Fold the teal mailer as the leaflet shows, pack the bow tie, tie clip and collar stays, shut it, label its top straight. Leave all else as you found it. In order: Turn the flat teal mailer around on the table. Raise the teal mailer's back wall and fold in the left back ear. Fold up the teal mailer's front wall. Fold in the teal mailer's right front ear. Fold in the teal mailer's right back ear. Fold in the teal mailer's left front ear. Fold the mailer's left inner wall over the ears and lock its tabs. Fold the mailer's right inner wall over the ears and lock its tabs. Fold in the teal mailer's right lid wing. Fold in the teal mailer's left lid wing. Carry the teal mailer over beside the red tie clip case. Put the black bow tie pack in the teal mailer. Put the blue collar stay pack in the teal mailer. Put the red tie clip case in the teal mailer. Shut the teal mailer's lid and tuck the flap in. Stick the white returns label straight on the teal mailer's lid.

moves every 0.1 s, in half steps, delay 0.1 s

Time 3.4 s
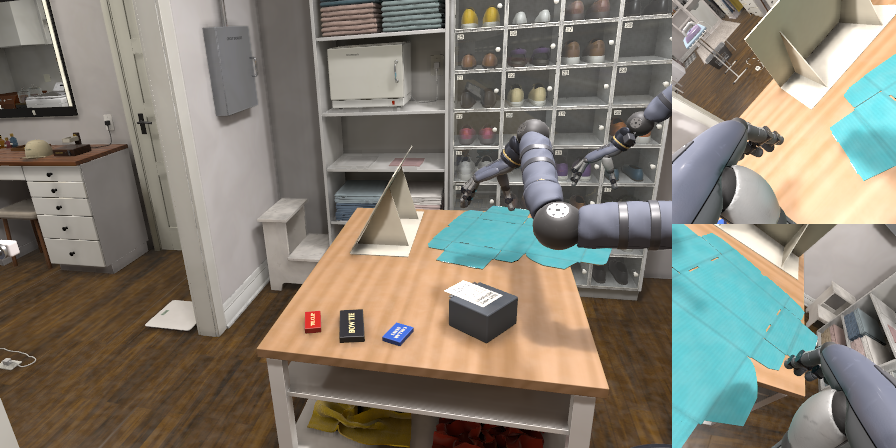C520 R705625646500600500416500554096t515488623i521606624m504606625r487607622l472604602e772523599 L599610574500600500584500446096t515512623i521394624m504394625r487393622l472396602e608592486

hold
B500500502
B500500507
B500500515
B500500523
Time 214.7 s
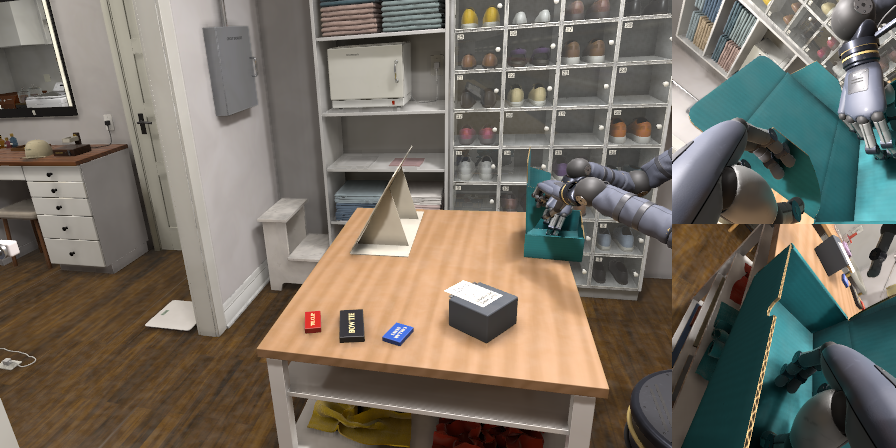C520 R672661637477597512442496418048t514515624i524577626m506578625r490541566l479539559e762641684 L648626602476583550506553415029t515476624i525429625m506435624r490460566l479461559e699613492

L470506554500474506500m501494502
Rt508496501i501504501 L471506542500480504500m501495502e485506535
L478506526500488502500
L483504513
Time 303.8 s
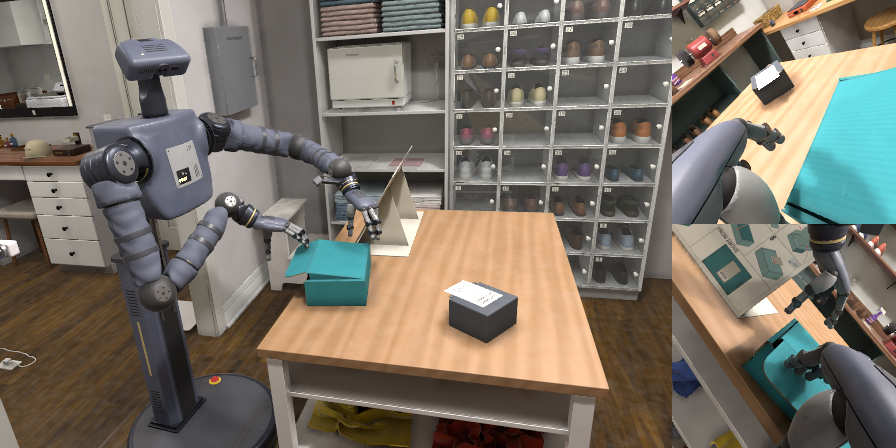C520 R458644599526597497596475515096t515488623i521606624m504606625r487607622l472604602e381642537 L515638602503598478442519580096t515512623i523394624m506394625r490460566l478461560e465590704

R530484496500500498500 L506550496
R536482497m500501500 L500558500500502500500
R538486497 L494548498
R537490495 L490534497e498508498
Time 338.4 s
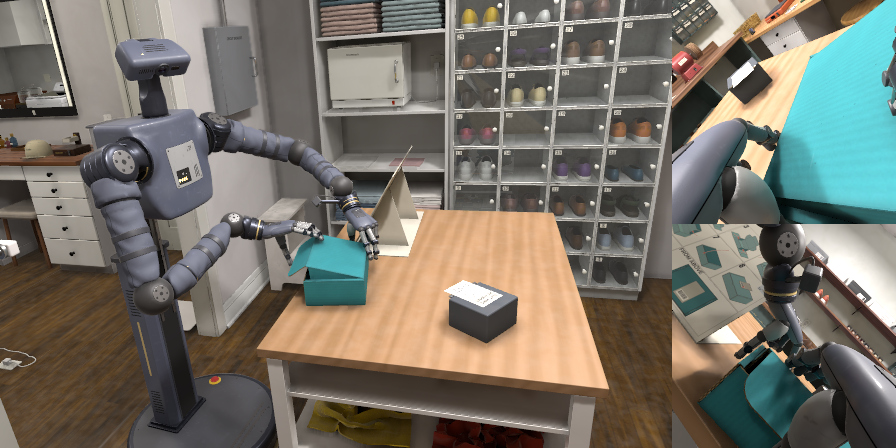C520 R471644597561579493579441517096t515487623i521607624m504606625r487607621l472604602e381639528 L514652601507598482451519585096t515512623i523394624m506394625r490460566l478461560e465595701

hold
R500500500i500497501
Ri500496501
Ri500495501
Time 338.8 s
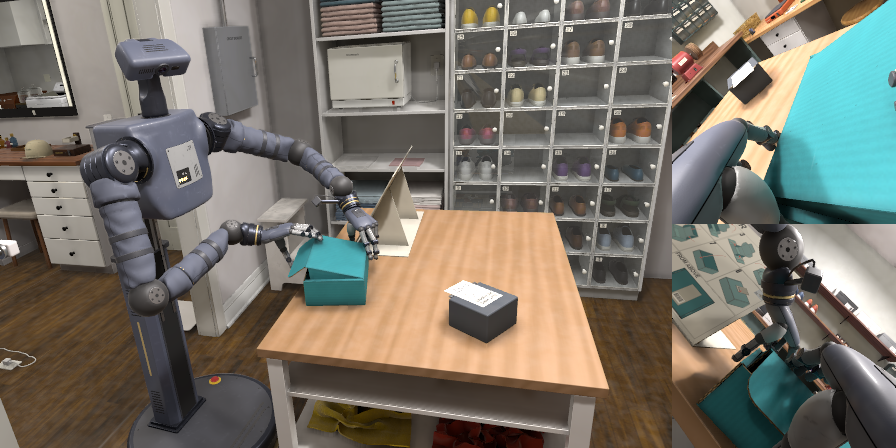C520 R471646597566575493575436518096t515487623i521607624m504606625r487607621l472604602e379640528 L514652601507598482451519585096t515512623i523394624m506394625r490460566l478461560e465595701

Ri500495501
Ri500494502
Ri500494502
Ri500493502
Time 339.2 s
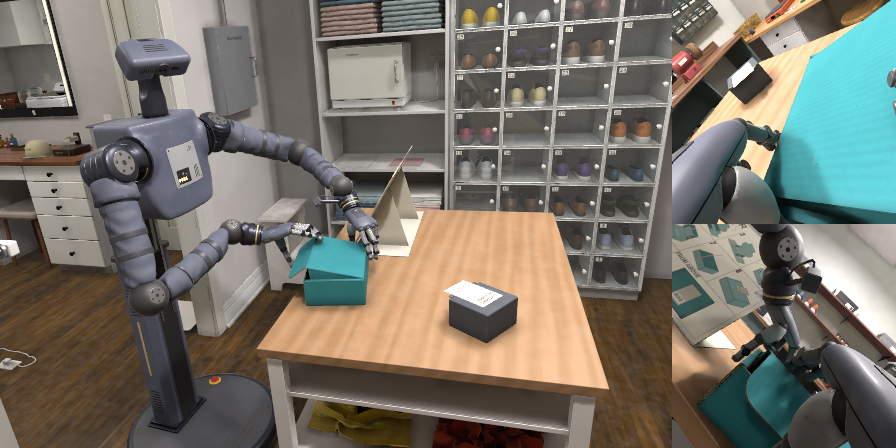C520 R471645597565575493575436518096t515487623i521604624m504606625r487607621l472604602e379640528 L514652601507598482451519585096t515512623i523394624m506394625r490460566l478461560e465595701

Ri500493502
Ri500493502
hold
Ri499496500
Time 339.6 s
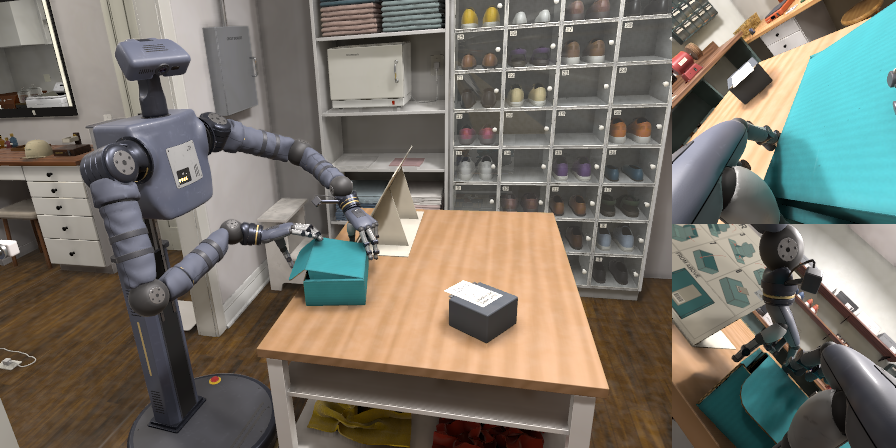C520 R471645597565575493575436518096t515487623i521599626m504606625r487607621l472604602e379640528 L514652601507598482451519585096t515512623i523394624m506394625r490460566l478461560e465595701

Ri499498500
hold
Ri500497501
Ri500496501
Ri500497501
Ri500498500
Ri500499500
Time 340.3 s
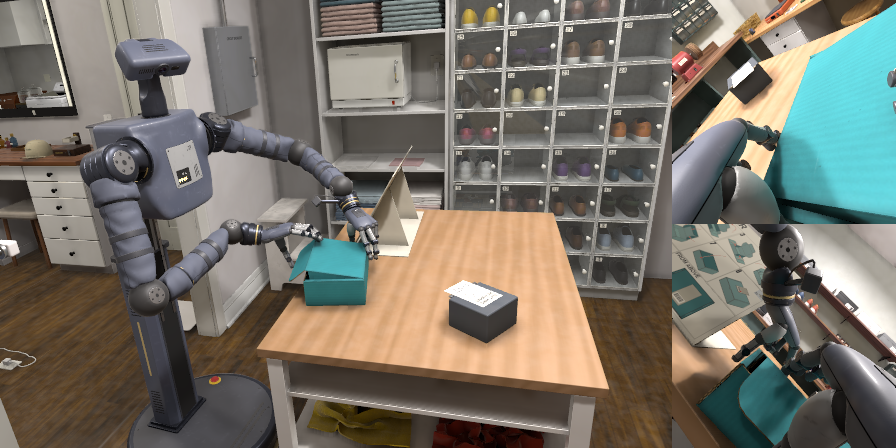C520 R471645597565575493575436518096t515487623i521597626m504606625r487607621l472604602e379640528 L514652601507598482451519585096t515512623i523394624m506394625r490460566l478461560e465595701

Ri500500499
Ri500498501
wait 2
Ri500500499
Ri500502499
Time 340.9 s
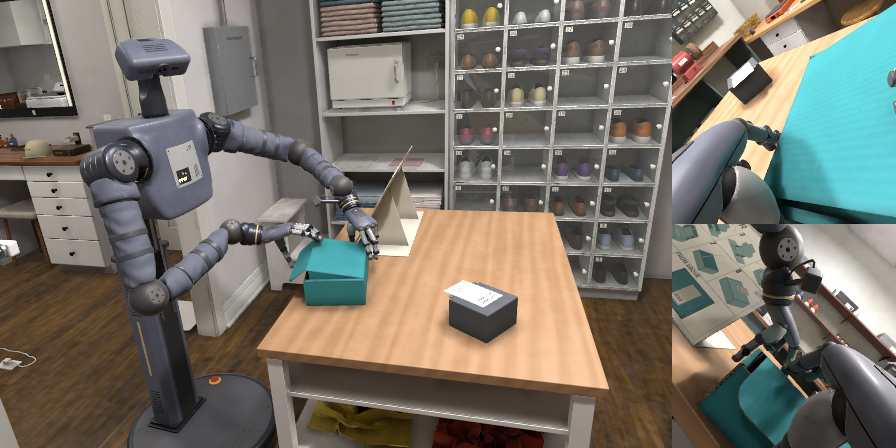C520 R471645597566575493575436518096t515487623i521597627m504606625r487607621l472604602e379640528 L514652601507598482451519585096t515512623i523394624m506394625r490460566l478461560e465595701

Ri500503499
Ri500503499
Ri500502500
Ri500502499
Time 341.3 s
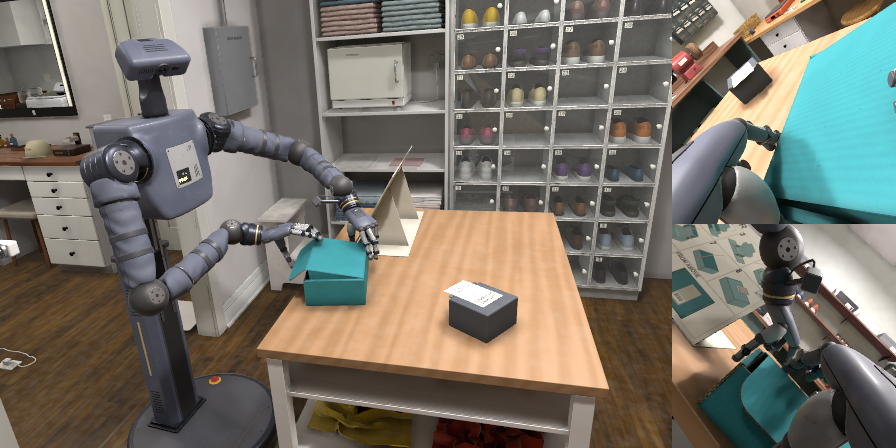C520 R471645597565575493575436518096t515487623i521600626m504606625r487607621l472604602e379640528 L514652601507598482451519585096t515512623i523394624m506394625r490460566l478461560e465595701

hold
Ri500501499
Ri500504498
Ri500506498
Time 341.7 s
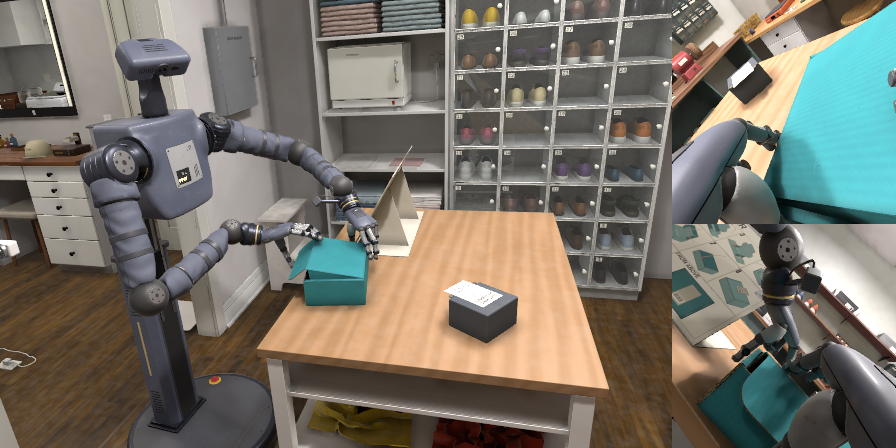C520 R471645597566575493575436518096t515487623i521600626m504606625r487607621l472604602e379640528 L514652601507598482451519585096t515512623i523394624m506394625r490460566l478461560e465595701

Ri500506497
Ri501506498
Ri501505498
Ri501505498
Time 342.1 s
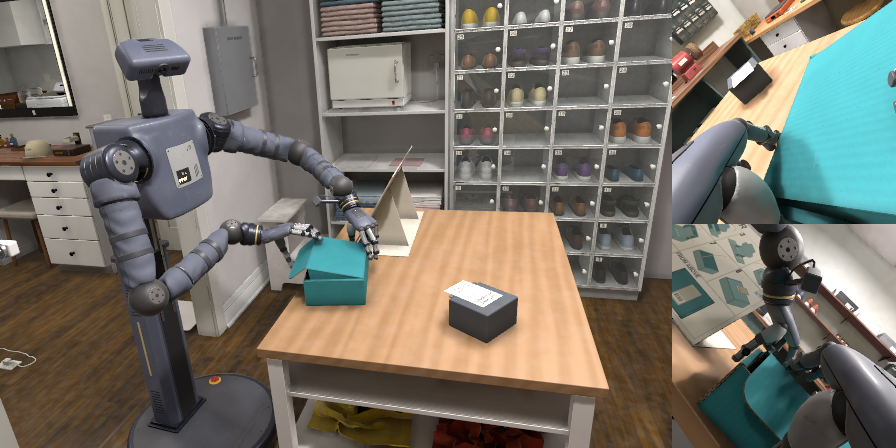C520 R471645597565575493575436518096t515487623i521604625m504606625r487607621l472604602e379640528 L514652601507598482451519585096t515512623i523394624m506394625r490460566l478461560e465595701

hold
Ri501505498
hold
hold
hold
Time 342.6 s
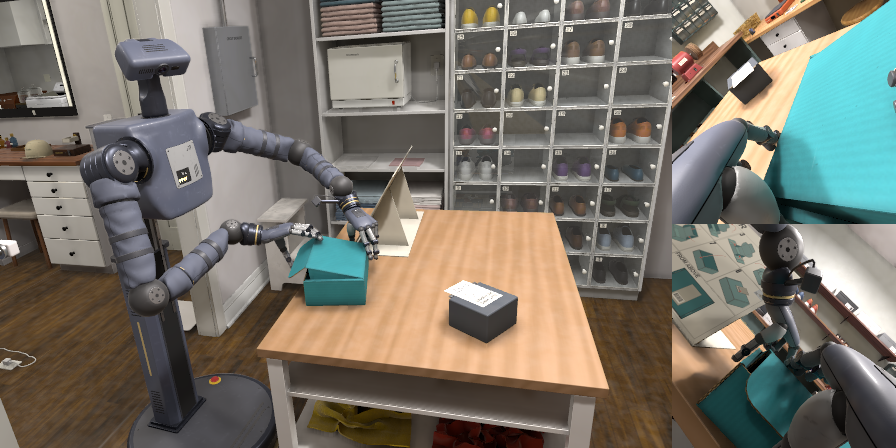C520 R471645597566575493575436518096t515487623i521606624m504606625r487607621l472604602e379640528 L514652601507598482451519585096t515512623i523394624m506394625r490460566l478461560e465595701

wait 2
Ri500503499
R502500500 L498500500
R506496500500498502500 L496500502
R512492499500498504500 L496500502
R516488497502500506500i500498501
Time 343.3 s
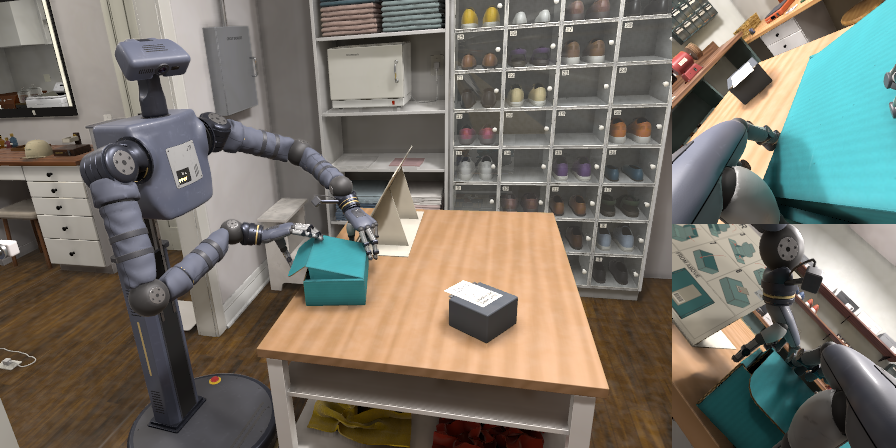C520 R472645597565576493575437518096t515487623i521609623m504606625r487607621l472604602e379639528 L513652601507598482451519585096t515512623i523394624m506394625r490460566l478461560e465595702

R520486498502500506500i500497501 L498500500i501501500
R520486498502500506500
R518488497499500508500i500498501
R518488497499500508500 Li502500500
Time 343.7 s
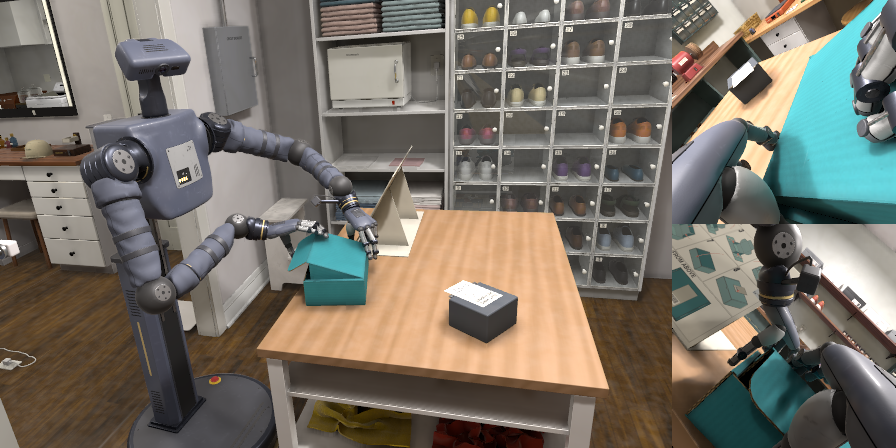C520 R476643597562578494578440518096t515488623i521607624m504606625r487607621l472604602e384638529 L513652601507598482451519585096t515512623i523394624m506394625r490460566l478461560e465595702

R518488499501500508500
R518488499501500508500
R518488497501500510500
R520490498501500510500t500501500
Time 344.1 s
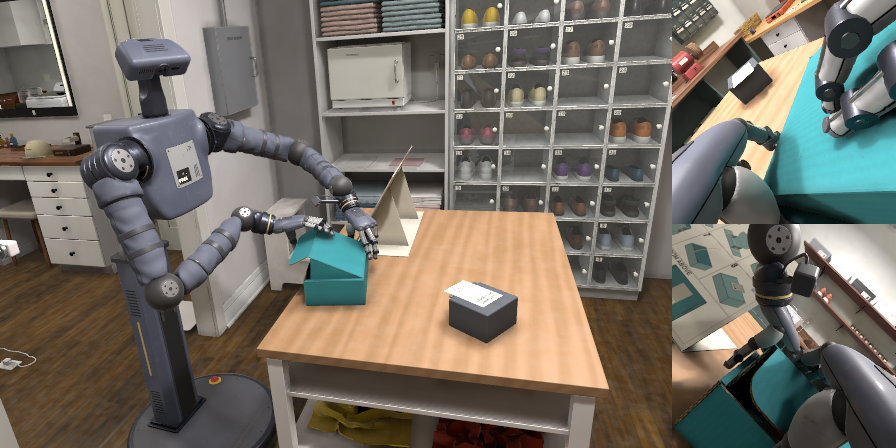C520 R479640596557582495582445518096t515487623i521606624m504606625r487607621l472604602e389637529 L513652601507598482451519585096t515512623i523395624m506394625r490460566l478461560e465595702

R520492498501500512500e532486500
R522492498501500514500i500498501
R524494496501500514500t499502501i500497501 Li502500500
R524498496501500512500
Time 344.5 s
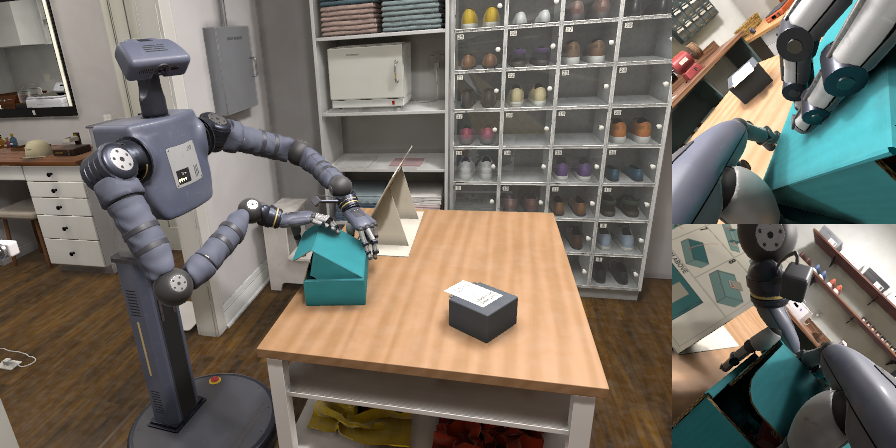C520 R483638596550587496586452517096t516487622i521608623m504606625r487607621l472604602e396634530 L513652601507598482450519585096t515512623i523394624m506394625r490460566l478461560e465595702

R526500496499500512500
R528506496499500512500t499505501i500496501
R531510494499502512500t499506502
R527512494499502512500t499507502i501496502 Li503501500
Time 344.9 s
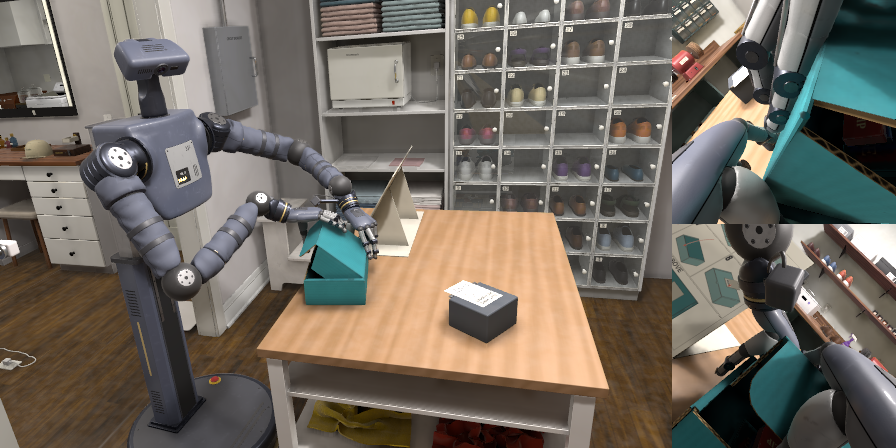C520 R488636596544590497589457517096t516484622i520607624m504606625r487607621l472604602e401632531 L513652601507598482450519585096t515512623i523393624m506394625r490460566l478461560e465595702

R520514496t498507502
Rt498508502
R506508496t498507502
hold
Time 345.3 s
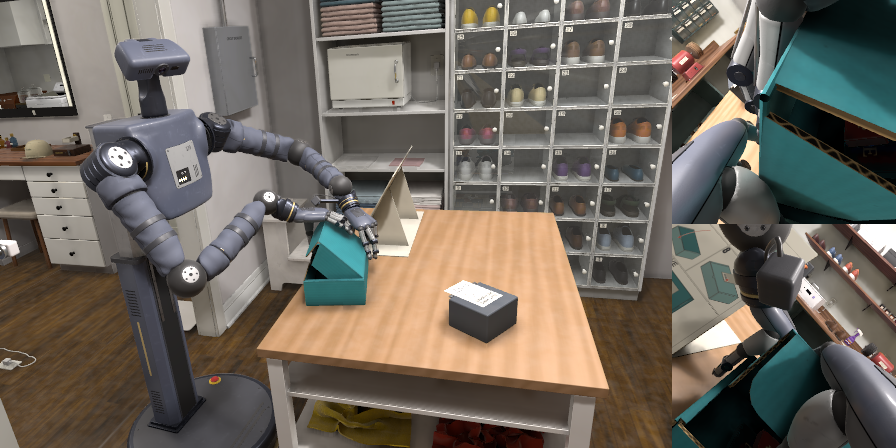C520 R491637595541591497590460516096t515488623i521605624m504606625r487607621l472604602e403630532 L513652601507598482450519585096t515512623i524395624m506394625r490460566l478461560e465595702

Li502500500
Rt499505501
Rt499506501
Lt500500499
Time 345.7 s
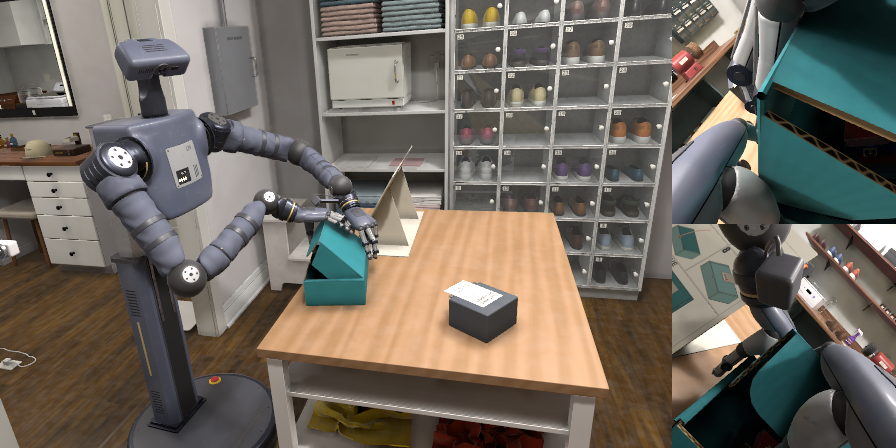C520 R491637595541591497590460516096t515489623i521606624m504606625r487607621l472604602e403630532 L513652601506598482450519585096t515512623i524395624m506394625r490460566l478461560e465595702

Lt500499499
Rt498502500 Lt500498500
Lt500496501
Li502500499
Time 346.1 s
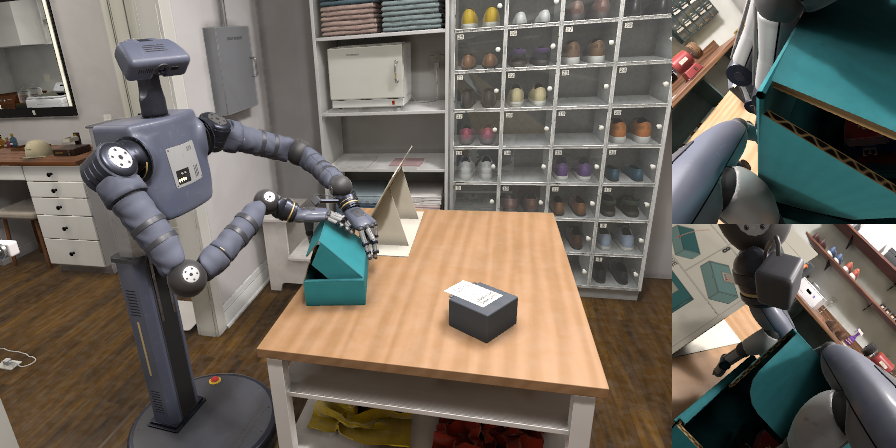C520 R491637595541591497590460516096t515491623i521605624m504606625r487607621l472604602e403630532 L513652601506598482450519585096t515511622i524394624m506394625r490460566l478461560e465595702

Rt499501500
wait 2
Rt499501500 Li502499499
Ri500498500
Lt501500500i502498499
hold
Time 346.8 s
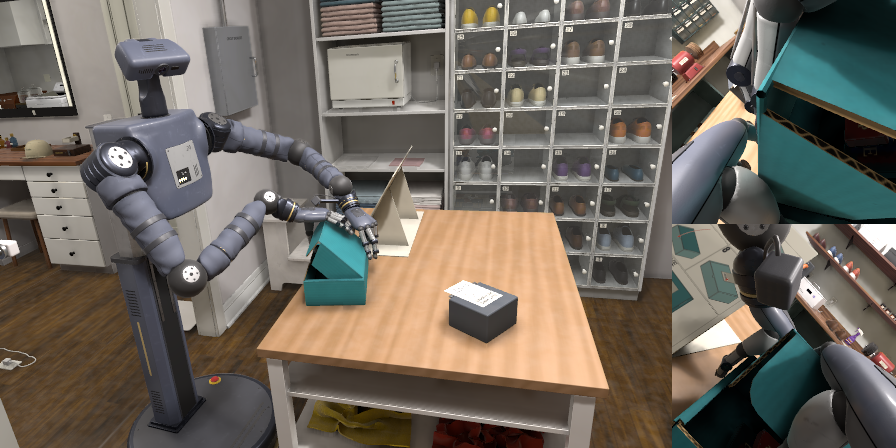C520 R491637595540591497591461516096t516492623i521605624m504606625r487607621l472604602e403630532 L513652601507598482450519585096t515508623i524394624m506394625r490460566l478461560e465595702

Ri500495502
R502504498i500493503 Li502497498
Rt499502501i499492503
Ri500493502
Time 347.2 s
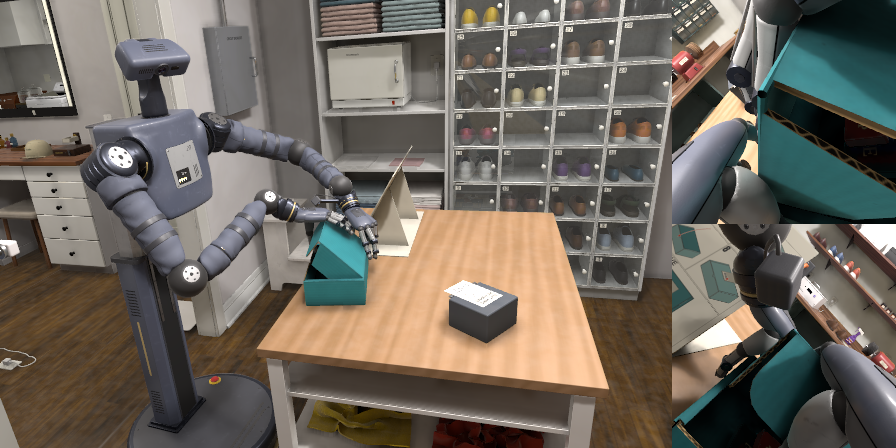C520 R492637595540592497591461516096t515491623i521605624m504606625r487607621l472604602e404630532 L513652601507598482450519585096t516508623i524394624m506394625r490460566l478461560e465595702

Rt499503501 Li501497498
Li501497498
hold
Rt499504501i500494501 Li501496498
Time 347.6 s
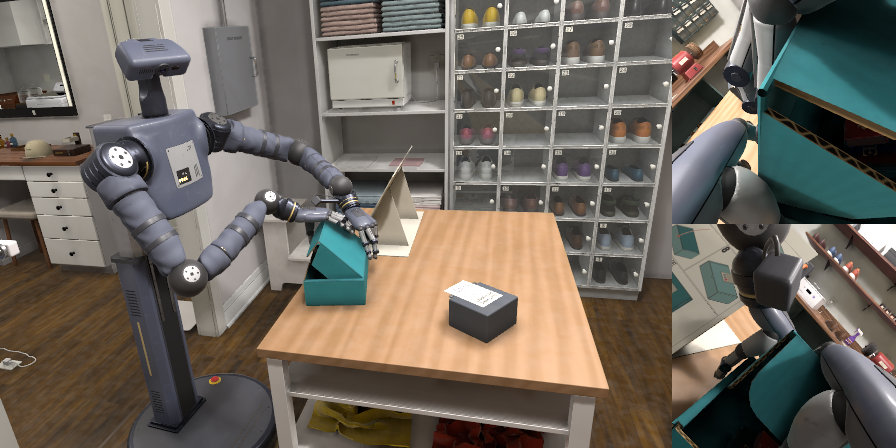C520 R492637596541591497590460516096t516489623i521604625m504606625r487607621l472604602e404630532 L513652601506598482451519585096t516508623i524393624m506394625r490460566l478461560e465595702

Ri500495501
Lt499500500i502496498
Ri500496501
hold
